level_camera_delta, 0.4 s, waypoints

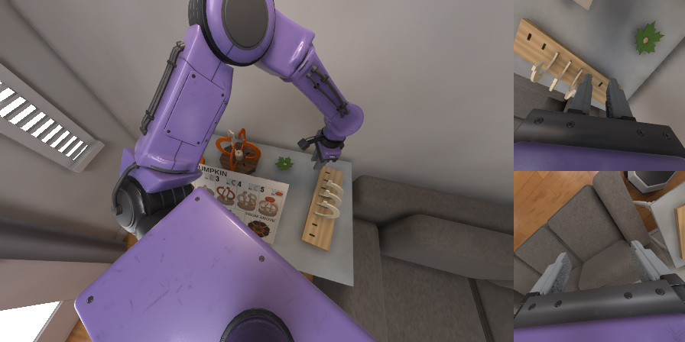R 564 240 -263, 0 100 0, -77 0 64, 94. L 216 519 334, -1 100 0, -7 0 100, 25. Base. Head 40 60. Camera 761, 0 87 50, 100 0 0

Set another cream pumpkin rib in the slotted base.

R500500500 L571522455500550499500 B500500500
